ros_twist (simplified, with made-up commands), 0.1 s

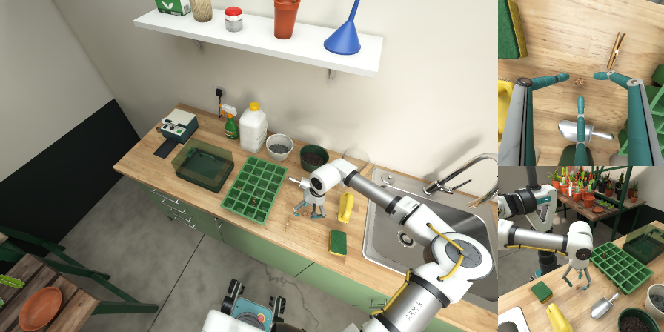R 534 -108 944, 0 0 -100, 41 91 0, 58, tips 0 -34 200, 31 18 200, -31 18 200. Base. Camera 107 16 1823, 55 19 -81, 32 -95 0

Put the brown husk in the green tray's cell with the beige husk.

twist: {linear: {x: 0.000, y: 0.000, z: 0.000}, angular: {x: 0.00, y: 0.00, z: 0.00}}
gripper: {position: 0.044}
thumb: {thumb_x: 0.000, thumb_y: 0.119, thumb_z: -0.020}
index: {index_x: -0.096, index_y: -0.049, index_z: -0.020}
middle: {middle_x: 0.096, middle_y: -0.049, middle_z: -0.020}
cmd_vel: {linear: {x: 0.000, y: 0.000}, angular: {z: 0.00}}
